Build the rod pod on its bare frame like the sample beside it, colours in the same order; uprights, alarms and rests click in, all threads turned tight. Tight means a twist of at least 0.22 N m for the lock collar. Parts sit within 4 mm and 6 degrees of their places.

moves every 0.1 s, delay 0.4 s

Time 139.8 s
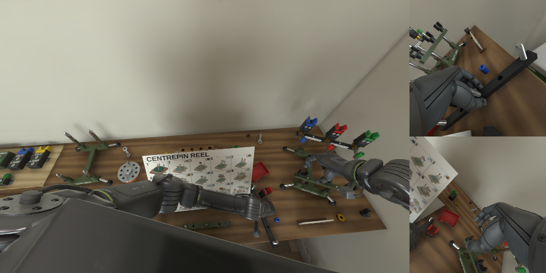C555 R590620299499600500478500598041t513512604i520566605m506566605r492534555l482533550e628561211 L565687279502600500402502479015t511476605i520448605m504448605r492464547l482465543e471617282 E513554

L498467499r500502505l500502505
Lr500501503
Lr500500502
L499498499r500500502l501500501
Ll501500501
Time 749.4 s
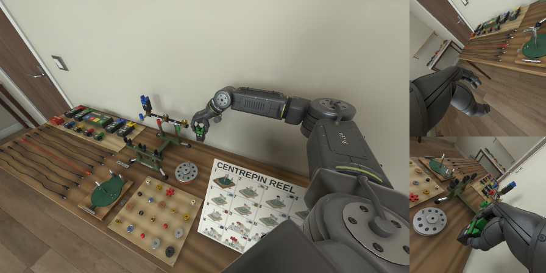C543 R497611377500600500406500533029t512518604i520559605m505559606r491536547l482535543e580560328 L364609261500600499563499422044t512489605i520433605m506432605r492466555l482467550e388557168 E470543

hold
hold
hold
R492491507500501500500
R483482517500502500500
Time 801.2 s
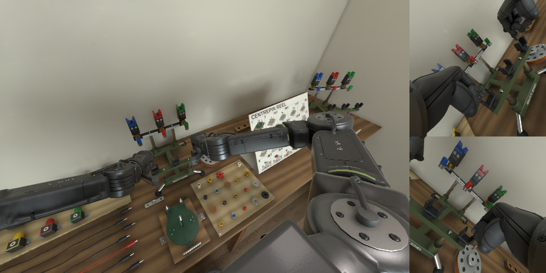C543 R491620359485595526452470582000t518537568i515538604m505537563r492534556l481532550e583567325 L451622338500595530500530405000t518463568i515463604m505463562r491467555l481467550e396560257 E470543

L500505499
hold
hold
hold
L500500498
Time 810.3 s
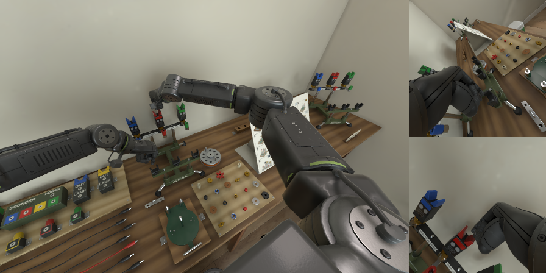C543 R449591390479595523434468569000t518537568i515538604m505537563r492534556l481532550e545556336 L452616337500600500417500444000t518463568i515460605m505463562r491467555l481467550e401553261 E470543

R534543435500506500500i500501500
R535550436500504500500e532527492
R535554437500504500500i499503501e528528491
R532552443e523528490
R527548452499503500500e516526491
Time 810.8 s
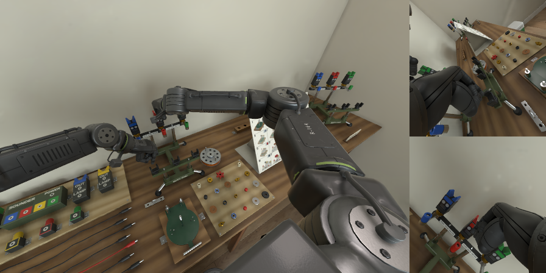C543 R457594373479595525440467573000t518537568i515538604m505537563r492534556l481532550e554556336 L452615337500600500417500444000t518463568i515460605m505463562r491467555l481467550e401552261 E470543

R519537466e510521493
R511522480e504512496
R504510491500500500500e501504499
Re500501500
R500500498
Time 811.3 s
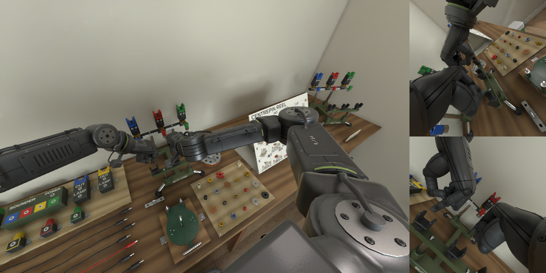C543 R470615351480594527444467576000t518537568i515539604m505537563r492534556l481532550e566568332 L452616338500600500417500444000t518463568i515460605m505463562r491467555l481467550e401553261 E470543

hold
hold
R501502499
R502504499
R502506499
R502507499
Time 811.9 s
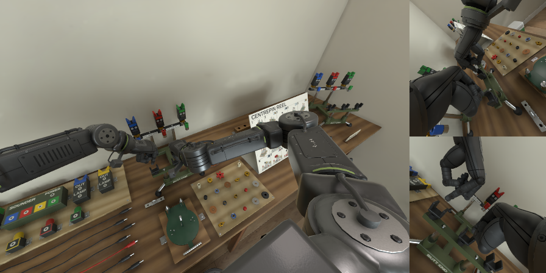C543 R472619347480594527445467576000t518537568i515539604m505537563r492534556l481532550e567571331 L452616338500600500417500444000t518463568i515460605m505463562r491467555l481467550e401553261 E470543

R501507499
R500507499
R499506499
R499507499
R500507499
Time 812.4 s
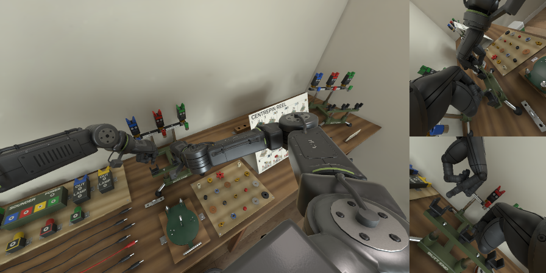C543 R472621348480594527444467576000t518537568i515539604m505537563r492534556l481532550e568572331 L452616338500600500417500444000t518463568i515460605m505463562r491467555l481467550e401553261 E470543

R500507498
R501507498
R500506498
R500507499
R500508499
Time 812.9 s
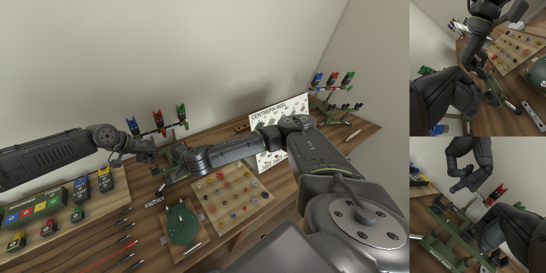C543 R472624348480594526444467576000t518537568i515539604m505537563r492534556l481532550e567573331 L452616338500600500417500444000t518463568i515460605m505463562r491467555l481467550e401553261 E470543

hold
Ri500502501
R499500500
hold
Ri500499500
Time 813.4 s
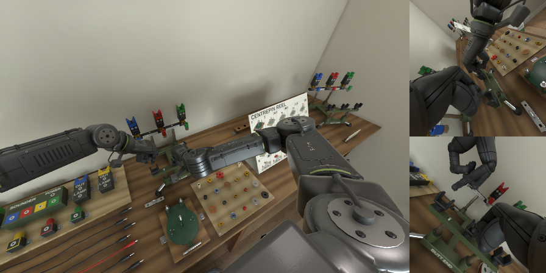C543 R472626348480594527445466576000t518537568i514540605m505537563r492534556l481532550e567575331 L452616338500600500417500444000t518463568i515460605m505463562r491467555l481467550e401553262 E470543

hold
Ri500501500
hold
R501501499
R501502499
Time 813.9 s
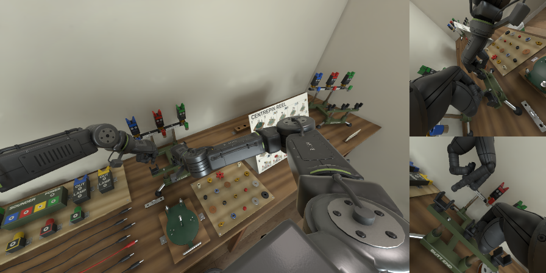C543 R472626348480594527445467576000t518537568i515540604m505537563r492534556l481532550e567575330 L452616338500600500417500444000t518463568i515460605m505463562r491467555l481467550e401553262 E470543

R501504499
R501505499i499503501
R501507499
Ri499503501
hold
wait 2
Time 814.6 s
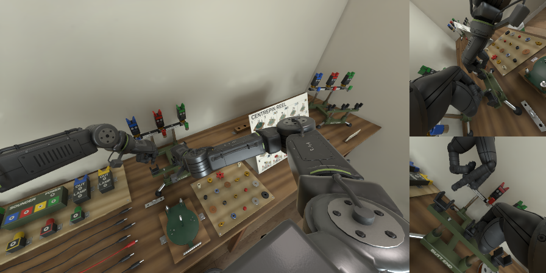C543 R472626348480594527445466576000t518537568i515539604m505537563r492534556l481532550e567575331 L452616338500600500417500444000t518463568i515460605m505463562r491467555l481467550e401553262 E470543

R500507500
R500508500i500500499
hold
R500509500
hold
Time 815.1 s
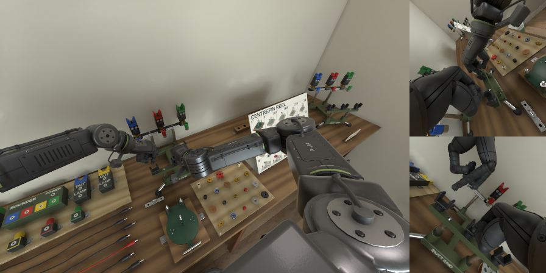C543 R472626348479594527445466576000t518537568i514542605m505537563r492534556l481532550e567575331 L451616338500600500417500444000t518463568i515460605m505463562r491467555l481467550e401553262 E470543

hold
R501508500
hold
hold
Lt500500502i499497501m500500501
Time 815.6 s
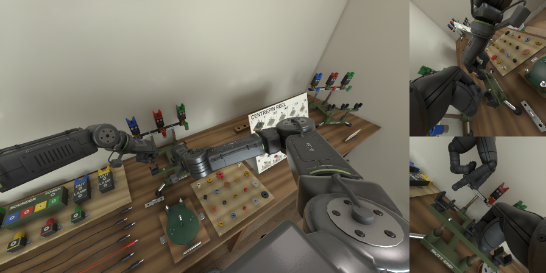C543 R472626348479594527445466576000t518537568i514540605m505537563r492534556l481532550e567575331 L452616338500600500417500444000t518463568i515460605m505463562r491467555l481467550e401553262 E470543

Lt499502515i499485504m499499510
Lt497516532i501473504m499489529
Lt496535533i502462500m499463539l501500500
Lt496544520i505468498m501451530
Li504478496m501461513l501500500
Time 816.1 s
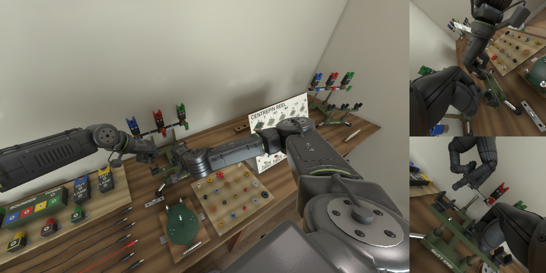C543 R472626348479594527445466576000t518537568i514540604m505537563r492534556l481532550e567575331 L452616338500600500417500444000t518463568i515459605m505464562r491467555l481467550e401553262 E470543

Ri499502500 Lt499516498i504487496m501478501
Ri499503500 Lt500506498
Ri499503500 Lt500503499
Ri499504500 Lm500499500
hold
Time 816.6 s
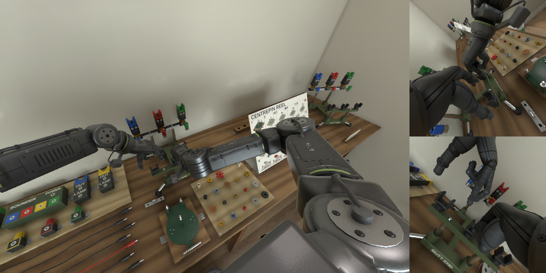C543 R472626348479594527445466576000t518537568i514540604m505537563r492534556l481532550e567575331 L452616338500600500417500444074t513505605i518418606m505418606r491467555l482467550e401553262 E470543

Ri499505501
Ri499505501
Ri499505501
Ri499506501
Ri499506501
Ri499506501
Ri499506501
Ri499507501 Li500497499
Ri499507501
L500501500t500491501i500502500m500504500
L500506501t500486501i500508500m500509500
Ri499507501 L500512501499500500500t500484501i500511500m500512500
Ri499508501 L500516501t500486500m500512500
L500517501t500494500i500508499m500512500
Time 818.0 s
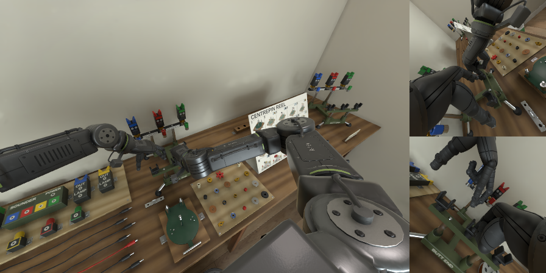C543 R472626348479594527445466576000t518537568i514541605m505537563r492534556l481532550e567575331 L451616338500600500417500444081t513511603i520413605m505410605r491467555l482467550e401553263 E470543

L499517501t500494500m500511500
L499517500i500505500m500505500
Ri498508501 L499516500t500498500i500501500m501500500
L500514500t500494500i500503500m500502500l500500499
Ri498508501 Lt500499500i500503500l501500500
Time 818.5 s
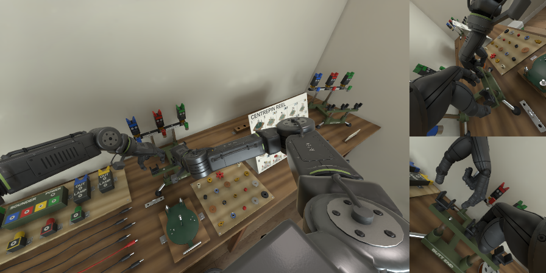C543 R472626348479594527445466576000t518537568i514542605m505537563r492534556l481532550e567575331 L452620338500600499417500444053t513491604i520426605m505426605r491467555l482467550e401556263 E470543

Ri498509501 Lt500497500
Ri498509501 Lt500502500
hold
hold
hold
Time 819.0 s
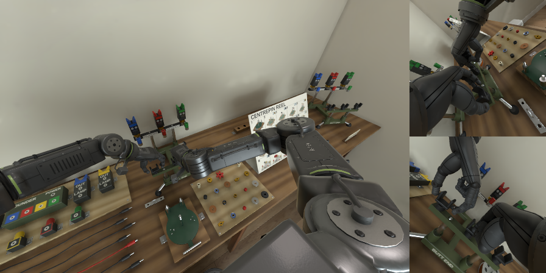C543 R472626348479594527445466576000t518537568i514542605m505537563r492534556l481532550e567575331 L452626339500600499417500444041t513486604i520432605m505433605r491467555l482467550e402560264 E470543

hold
L499501501
L499501502
hold
Ri498509501 L500501501
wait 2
Lt500497500i500503500m500503500
Lt500495500i500505500m500505500
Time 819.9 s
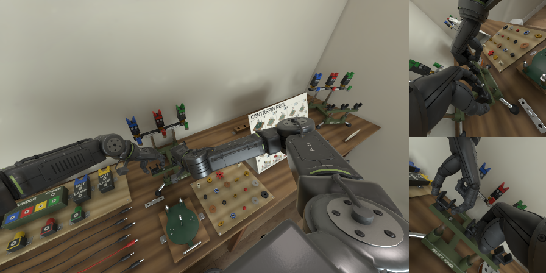C543 R472626348479594527445466576000t518537568i514542605m505537563r492534556l481532550e567575331 L451627339500600499417500444042t513488604i520433605m505433605r491467555l482467550e402561264 E470543

Li500505500m500505500
Lt500496500i500505500m500505500
Ri498509501 Lt500496500i500505500m500505500
Lt500501500i500505500m500505500
Li500505500m500501500
Ri498509501 Lt501489498i500504499m500504498
Lt502472492i499512496m500512495r500499498l500500498
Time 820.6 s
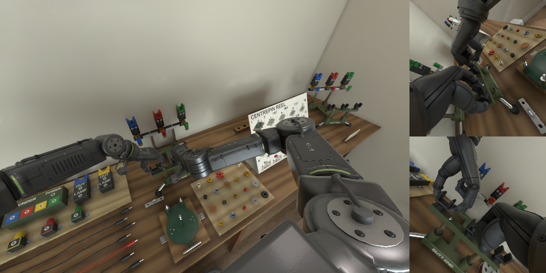C543 R472626348479594527445466576000t518537568i514542605m505537563r492534556l481532550e567575331 L451627339500600499417500444032t513484604i520439605m505439605r491467555l482467550e402561264 E470543

Lt504460482i498519493m499519491r500500497
Ri498510501 Lt505459481i497521492m499520491
Lt505459480i497522491m499521490r500500498l501500498
Lr500500498
Li497522492r500500498l501500498
Lr500500498l500500498
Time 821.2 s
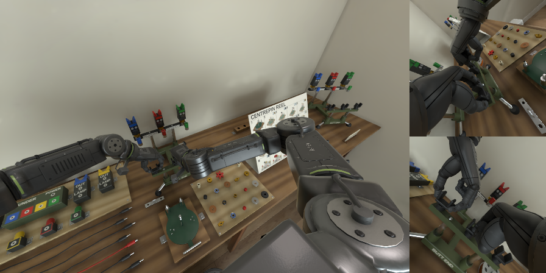C543 R472626348479594527445466576000t518537568i514542605m505537563r492534556l481532550e567575331 L451627339500600499417500444026t513481604i520442605m505442605r492466553l482467549e403561264 E470543

hold
Lr500500498l500500498
L500500501500502499500
L500500500500504499500
L500500500500507499500
L500500500500508500500
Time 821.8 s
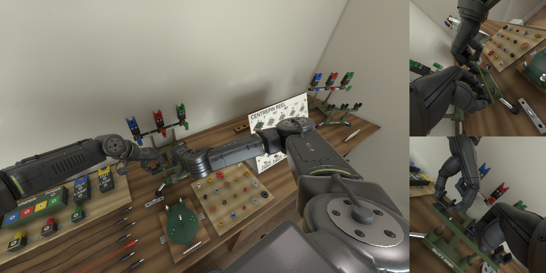C543 R472626348479594527445466576000t518537568i514543605m505537563r492534556l481532550e567575331 L451627339500600499417500444026t512481604i518442605m505443605r492467550l482467545e402561264 E470543

L500500501500507500500m499521491r500499499l500499499
Ri498509501
hold
hold
Lt502459479i500523491m504518491r500499499l500499500
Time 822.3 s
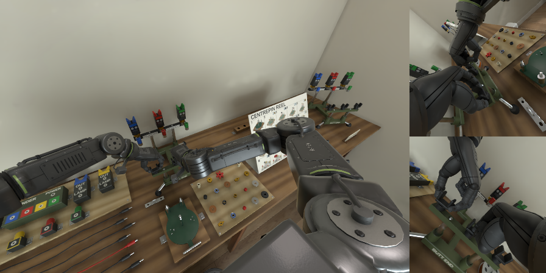C543 R472626348479594527445466576000t518537568i514543605m505537563r492534556l481532550e567575331 L452627339500600499413500450026t514481604i518442605m505443605r492467549l482467544e403562264 E470543

L501500500i499525490m504507497
L500500500i498526489m503503499
Ri498509501
Lt498461480m501503499r499499500
Li489519492m501504498
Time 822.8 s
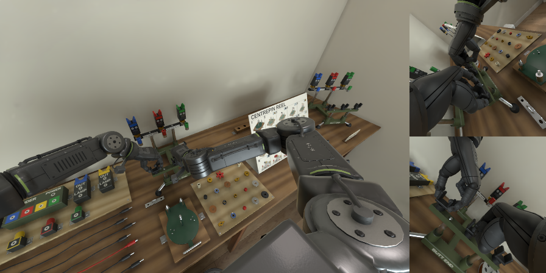C543 R472626348480594527445466576000t518537568i514542605m505537563r492534556l481532550e567575331 L451627339500600499412500452019t515479604i520441606m502455601r492465547l482466543e404563265 E470543

Li491512495m501509496
hold
Ri499509501 Lt501463479i491520493m502517494
Ri499508501
Lt499475490i492512496m501510497
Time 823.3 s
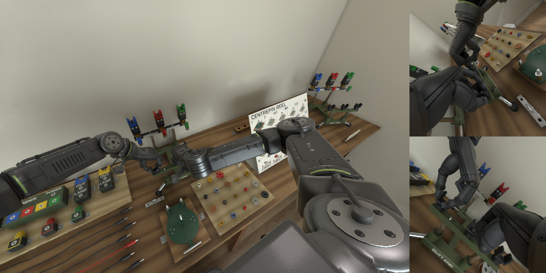C543 R472626348480594527445466576000t518537568i514543605m505537563r492534556l481532550e568575331 L451627339501600499413500451013t515475603i526449603m502450602r491464547l482465543e404563265 E470543

Lt498494499i496501499m499501499
Lt498499499i499498499m499498499
Lt499500499i500496500m499496500
Ri499508501 Lt499500499i500496500m499496500
Ri499508501 Lt499500499i501495501m499495501
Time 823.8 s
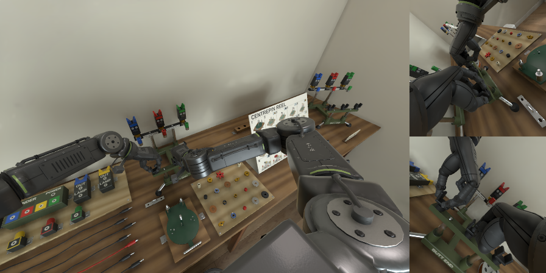C543 R472626348480594527445466576000t518537568i514543605m505537563r492534556l481532550e567575331 L451627339501600499413500452013t516476604i526451604m503451603r491464547l482465543e403563264 E470543

Ri499508501 Lt498506500i501488502m500488502r500501502l500501502
Ri499508501 Lt498513500i498479502m501478503r500501503l500501503
Ri499508501 Lt498513500i494474501m505473502l500501502
Ri499508501 Lt499508501i492477500m506473501r500501505l501501504
Lt500502501i494493500m505490500
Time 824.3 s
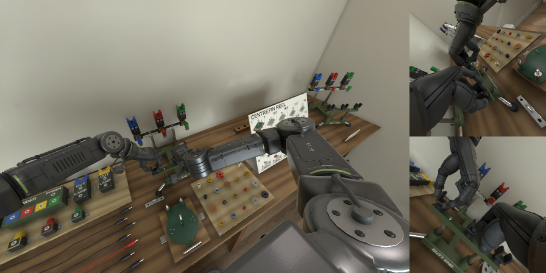C543 R472626348480594527445466576000t518537568i514543605m505537563r492534556l481532550e567575331 L451627339500600499412500452017t515479603i526449603m501449602r491464547l482465543e404563265 E470543

Ri499507501 Li499505501m501505501r500500504l501500503
Lt500499500i501509501m499510501r500500502
Ll500500501
Ri499507501 Lr500500501
Ri499507501
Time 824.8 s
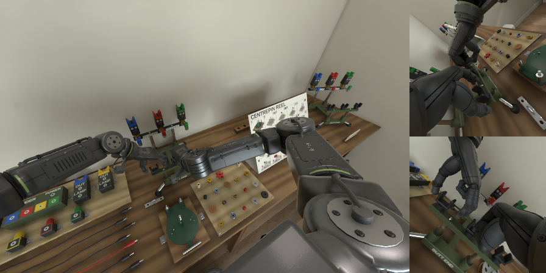C543 R472626348479594527445466576000t518537568i514543605m505537563r492534556l481532550e567575331 L451627339500600499412500452057t513492605i519422605m507421604r491466553l482467548e403563264 E470543

Ri499507501
Ri499507501
Ri499507501
Ri499507501
Ri499507501
Ri499507501
hold
Ri499506501
hold
Ri499506501
L500499500
L501495500
R500506501 L501490500
R500504501 L500484500498497499500
R500500501 L499479501496494497500
R500496501 L498476502493492496500
